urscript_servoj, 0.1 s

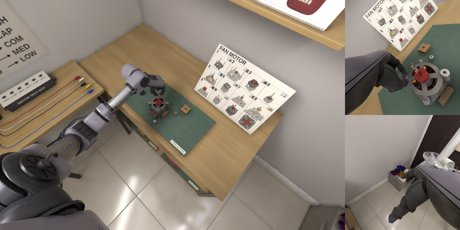R joints -3 7 135 -21 -100 67, 402 -362 246, 31 13 -94, 38 -92 0, 96, tips 15 -12 123, 26 105 124, 5 106 125, -16 106 122, -40 102 103. L joints 10 34 89 48 -66 -24, 520 445 101, -1 1 -100, -93 37 1, 0, tips 14 -36 123, 21 -58 124, 5 -43 70, -11 -40 62, -27 -38 56. Torso joints 480. Base. Head 43 63. Camera 206 43 833, 33 31 -89, 68 -73 0
servoj([-0.0517, 0.1222, 2.3493, -0.3711, -1.7480, 1.1623]) # right
rq_move(0) # right
set_thumb([0.015, -0.012, 0.123]) # right
set_index([0.026, 0.105, 0.124]) # right
set_middle([0.005, 0.106, 0.125]) # right
set_ring([-0.016, 0.106, 0.122]) # right
set_little([-0.040, 0.102, 0.103]) # right
servoj([0.1748, 0.5928, 1.5569, 0.8344, -1.1434, -0.4164]) # left
rq_move(255) # left
set_thumb([0.014, -0.036, 0.123]) # left
set_index([0.021, -0.058, 0.124]) # left
set_middle([0.005, -0.043, 0.070]) # left
set_ring([-0.011, -0.040, 0.062]) # left
set_little([-0.027, -0.038, 0.056]) # left
set_torso([0.480])
set_base([0.000, 0.000, 0.0000])
set_head([0.7542, 1.1011])

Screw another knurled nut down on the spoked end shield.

servoj([-0.0497, 0.1229, 2.3482, -0.3709, -1.7486, 1.1622]) # right
servoj([0.3153, 0.6173, 1.3750, 1.0999, -1.3238, -0.9321]) # left
set_thumb([0.016, -0.048, 0.119]) # left
set_index([0.021, -0.048, 0.120]) # left
set_middle([0.005, -0.043, 0.067]) # left
set_ring([-0.011, -0.040, 0.059]) # left
set_little([-0.027, -0.038, 0.054]) # left
